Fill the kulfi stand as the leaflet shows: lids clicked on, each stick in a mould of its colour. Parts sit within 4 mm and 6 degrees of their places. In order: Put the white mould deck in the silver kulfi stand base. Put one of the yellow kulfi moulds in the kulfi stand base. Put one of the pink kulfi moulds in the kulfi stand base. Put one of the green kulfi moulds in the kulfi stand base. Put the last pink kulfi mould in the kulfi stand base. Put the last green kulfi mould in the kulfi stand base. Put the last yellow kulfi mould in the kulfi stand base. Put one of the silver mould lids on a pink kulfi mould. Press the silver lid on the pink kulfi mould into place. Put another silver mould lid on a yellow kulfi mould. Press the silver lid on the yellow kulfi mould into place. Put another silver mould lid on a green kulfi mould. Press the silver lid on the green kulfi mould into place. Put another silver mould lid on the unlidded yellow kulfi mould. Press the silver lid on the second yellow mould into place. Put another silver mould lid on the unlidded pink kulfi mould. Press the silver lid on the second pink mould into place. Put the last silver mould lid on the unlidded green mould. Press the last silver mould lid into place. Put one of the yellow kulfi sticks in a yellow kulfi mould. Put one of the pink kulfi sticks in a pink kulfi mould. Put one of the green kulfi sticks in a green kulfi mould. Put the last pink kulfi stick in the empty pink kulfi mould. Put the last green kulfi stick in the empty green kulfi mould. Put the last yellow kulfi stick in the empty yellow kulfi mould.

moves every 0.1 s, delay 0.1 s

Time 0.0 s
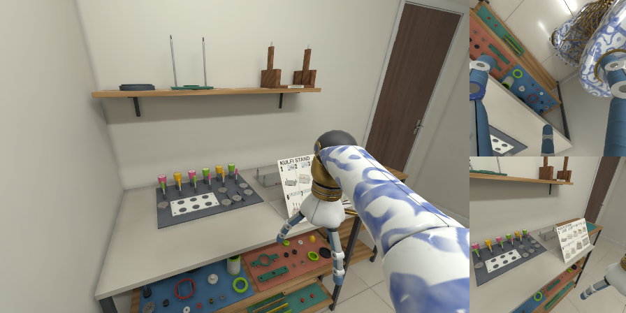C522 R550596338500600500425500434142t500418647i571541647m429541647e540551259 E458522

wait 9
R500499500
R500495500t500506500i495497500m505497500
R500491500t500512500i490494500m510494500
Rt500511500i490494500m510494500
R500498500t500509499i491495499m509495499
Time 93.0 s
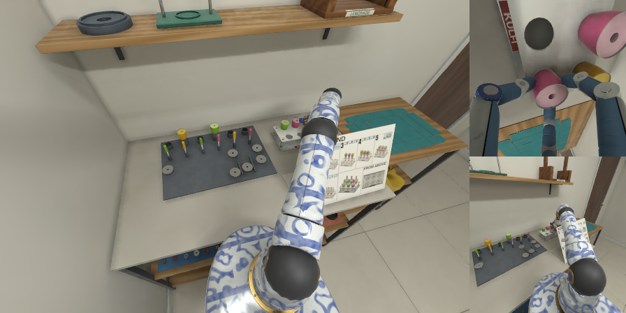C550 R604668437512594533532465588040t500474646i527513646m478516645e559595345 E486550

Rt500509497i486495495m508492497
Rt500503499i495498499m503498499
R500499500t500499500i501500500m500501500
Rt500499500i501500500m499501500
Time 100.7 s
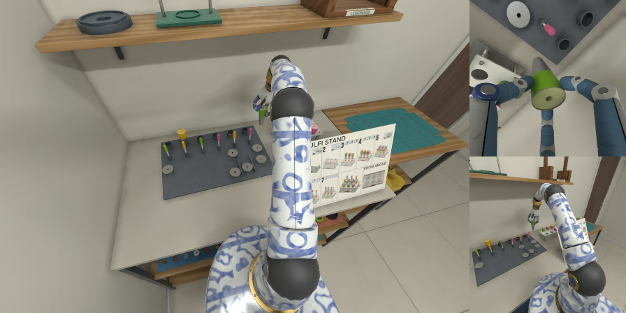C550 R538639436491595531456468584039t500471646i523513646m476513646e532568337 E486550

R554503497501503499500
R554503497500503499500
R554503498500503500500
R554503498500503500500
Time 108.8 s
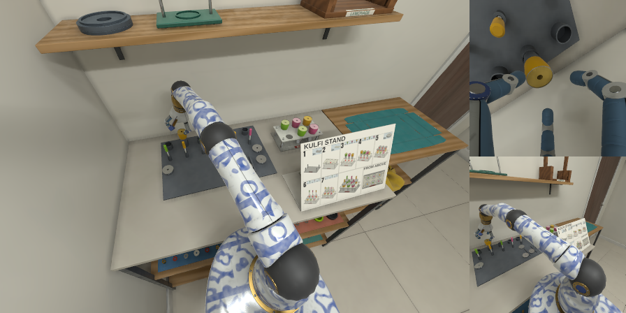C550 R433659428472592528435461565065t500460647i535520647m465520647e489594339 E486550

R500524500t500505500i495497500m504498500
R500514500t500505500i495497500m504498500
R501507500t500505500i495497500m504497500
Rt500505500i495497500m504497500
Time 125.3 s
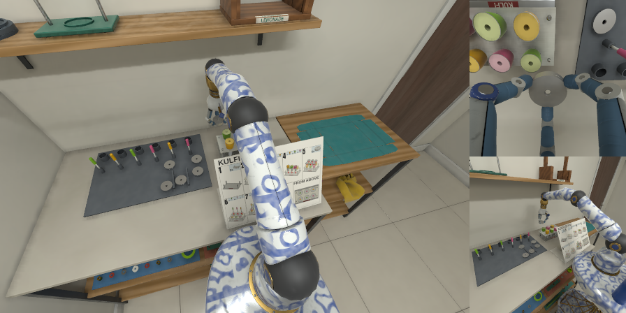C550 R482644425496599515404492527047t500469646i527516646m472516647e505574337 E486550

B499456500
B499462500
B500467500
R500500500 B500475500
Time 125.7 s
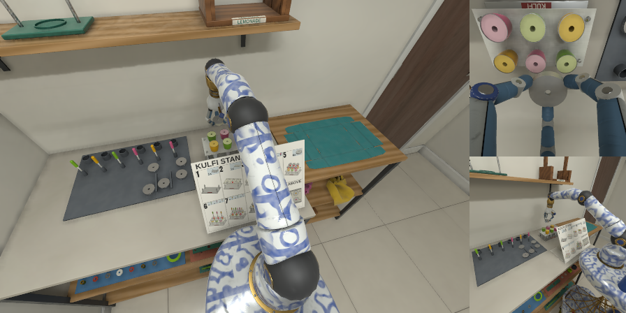C550 R482644425496599515404492527047t500469646i527516647m472516647e506574338 E486550

B500482500
B500490500
hold
hold
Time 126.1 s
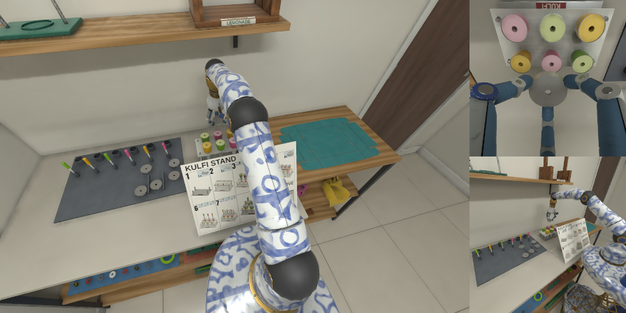C550 R482644425496599515404492527047t500469646i527516647m472516647e507574338 E486550

hold
hold
hold
hold
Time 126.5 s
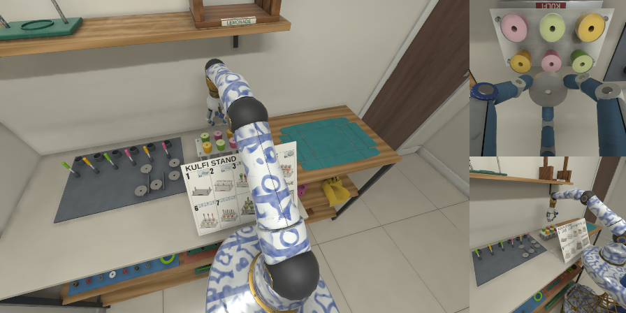C550 R482644425496599515404492527047t500469646i527516647m472516647e508574338 E486550

R494500499
R489500499i490493496
R491500499
hold
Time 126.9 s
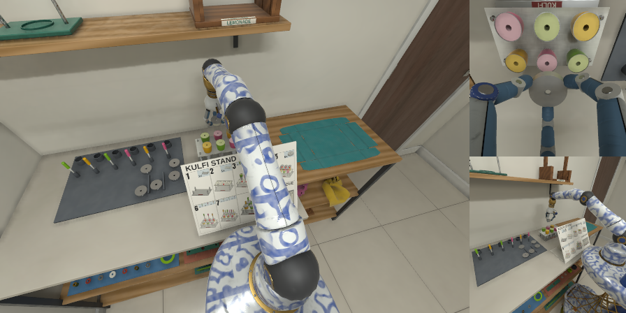C550 R479644425497599515404492527047t500469646i528516646m472516647e507575338 E486550

hold
R503509499499501499500
R505520498498501498500
R504528499
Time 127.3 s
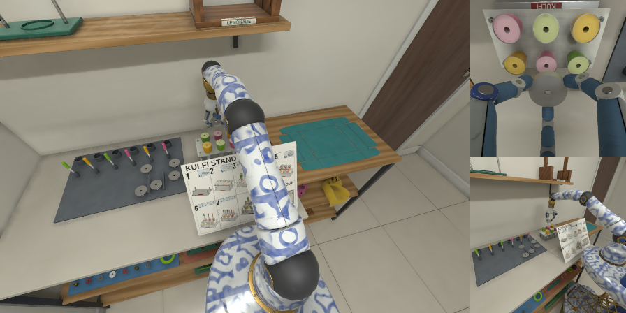C550 R479647424498599514404494528047t500469646i528516646m472516647e506575338 E486550

R502530500
R500526499
R500520500
R500514500
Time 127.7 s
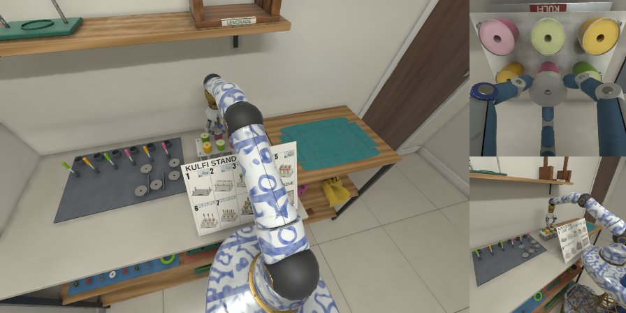C550 R480658424498599513404495528047t500469646i528516646m472516647e505578340 E486550

R500509501
R499504503499500500500
R499501506498500499500
R499502506495500499500
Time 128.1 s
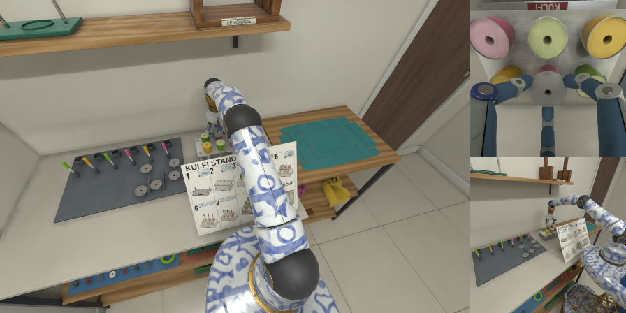C550 R480662425499599512404495528047t500469646i528516646m472516647e505581341 E486550

R499503504493500498500i489495496m511493496
R499503503493499498500
R499503501494499499500
R500502499496500499500
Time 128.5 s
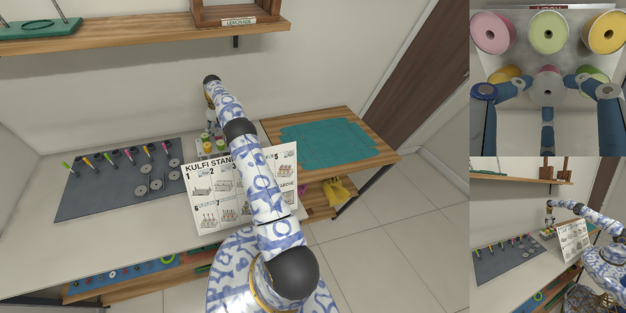C550 R480663426501600503404500528047t500469646i527516646m472516647e504595346 E486550

R500502498
R500501498500500500500
hold
hold
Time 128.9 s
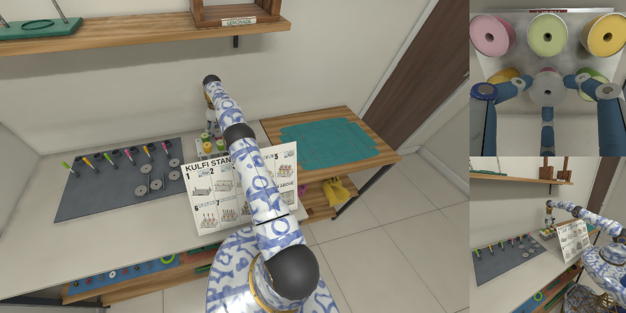C550 R480663426502600501404501528047t500469646i527516646m472516647e504601348 E486550

hold
R500500500t500504499i495497499m506497499
Rt500501500i499500500m501500500
Rt500499500i501500500m499500500
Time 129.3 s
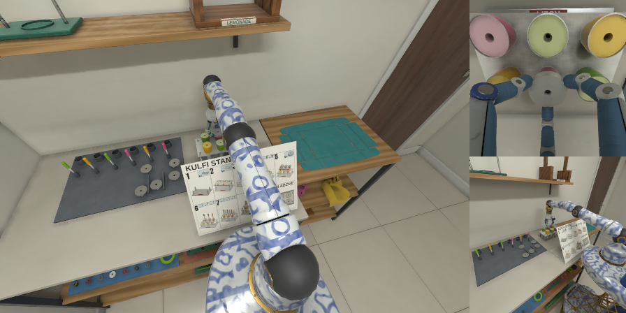C550 R480664426502600501404501528048t500469646i528516646m472516647e504601348 E486550

R500499500t500498500i501501500m499501500
R500497500t500498500i502501500m498501500
R500495500t500497500i502501500m498501500
R500491500500500501500t500497500m497501500
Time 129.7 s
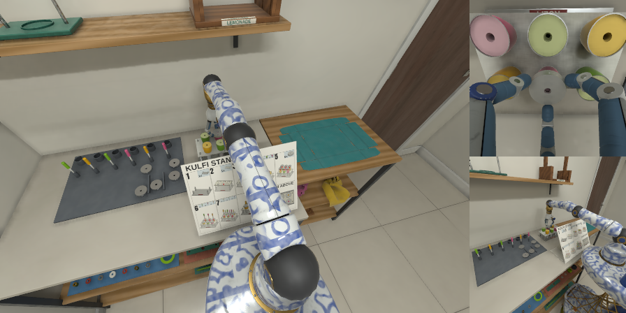C550 R480663426502600501404501528053t500466647i530518647m470517647e504601348 E486550

R499488500500500502500i502501500
R499490500
Rt500499500
hold
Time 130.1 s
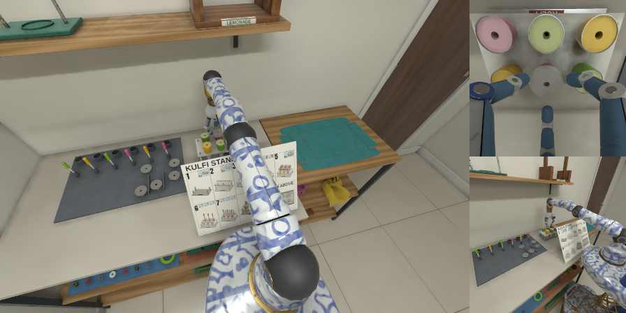C550 R479659426500600501404499528057t500464647i532519647m468518647e504600348 E486550

hold
R501499500t500503500i498498500m504498499
Rt500505500i496497500m506497499
Rt500505500i496497500
Rt500505500i496498500m504498500
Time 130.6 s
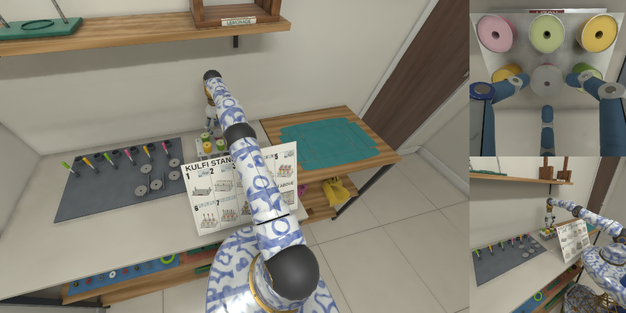C550 R479659426500600501404500528053t500466647i530517647m470517647e504601348 E486550

R500501500t500505500i496498500m504498500
Rt500505500i496498500m504498500
R501502500t500505500i496498500m504498500
R501502500t500505500i496498500m504498500
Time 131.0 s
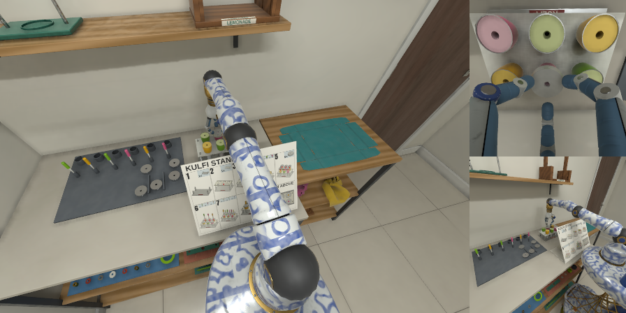C550 R479659426500600501404500528042t500472647i526515647m475514646e504601348 E486550

R500503500t500505500i496497500m504498500
R500504500t500505500i496497500m504498500
R500506500t500505500i496497500m504498500
R500507500t500505500i495498500m504498500
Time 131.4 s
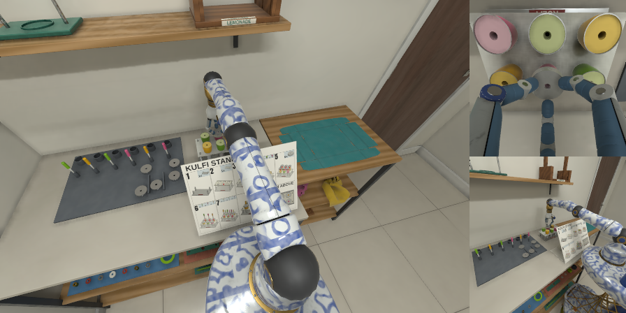C550 R480661426500600501404500528031t500478647i521512647m480512646e504601348 E486550

R500510500t500505500i495498500m504498500
R500514500t500505500i496498500m504498500
R499517501t500506500i496497500m504497500
R499521502m504497500
